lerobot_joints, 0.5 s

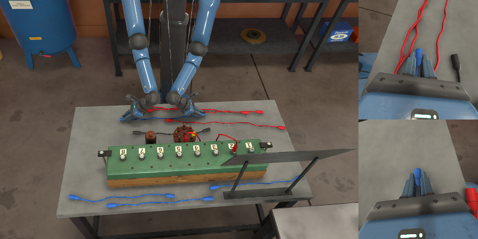R joints -29 23 47 -44 -85 -67, 527 -145 822, 19 -68 -71, -96 -26 0, 18. L joints -16 9 67 -37 -104 -55, 407 261 821, -24 68 -70, 94 33 0, 18. Torso joints 776. Base. Camera 1406 258 2038, -61 -7 -79, -18 98 5
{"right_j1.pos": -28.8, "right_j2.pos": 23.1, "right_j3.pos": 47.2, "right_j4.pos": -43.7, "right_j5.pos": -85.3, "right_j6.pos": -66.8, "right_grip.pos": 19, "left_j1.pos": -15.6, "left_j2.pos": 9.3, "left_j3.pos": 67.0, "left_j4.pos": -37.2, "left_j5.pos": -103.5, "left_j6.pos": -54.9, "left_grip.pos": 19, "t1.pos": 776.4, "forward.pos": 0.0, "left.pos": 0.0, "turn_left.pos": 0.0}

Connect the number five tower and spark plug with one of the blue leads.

{"right_j1.pos": -28.6, "right_j2.pos": 20.9, "right_j3.pos": 54.9, "right_j4.pos": -43.6, "right_j5.pos": -89.2, "right_j6.pos": -70.7, "right_grip.pos": 0, "left_j1.pos": -15.5, "left_j2.pos": 7.9, "left_j3.pos": 73.0, "left_j4.pos": -37.9, "left_j5.pos": -107.1, "left_j6.pos": -57.9, "left_grip.pos": 0, "t1.pos": 776.5, "forward.pos": -0.1, "left.pos": 0.1, "turn_left.pos": 0.0}
